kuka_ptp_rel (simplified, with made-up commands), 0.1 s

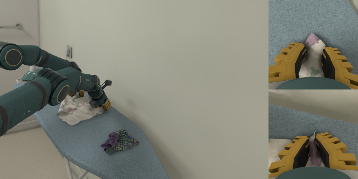R joints -18 84 -4 35 -36 34 30, 825 67 897, 60 7 -79, 12 -99 0, 4. L joints -2 72 -16 44 -30 41 50, 817 265 897, 42 29 -86, 57 -82 0, 26. Torso joints 108. Camera -20 -675 1430, 78 52 -35, 59 -80 11

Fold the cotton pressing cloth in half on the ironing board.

R: PTP_REL {A1 -0.12, A2 -0.10, A3 -0.19, A4 0.21, A5 -0.11, A6 -0.03, A7 0.14}
R: GRIP(1.8)
L: PTP_REL {A1 0.02, A2 -0.03, A3 0.00, A4 0.06, A5 0.00, A6 -0.18, A7 0.04}
L: GRIP(16.3)
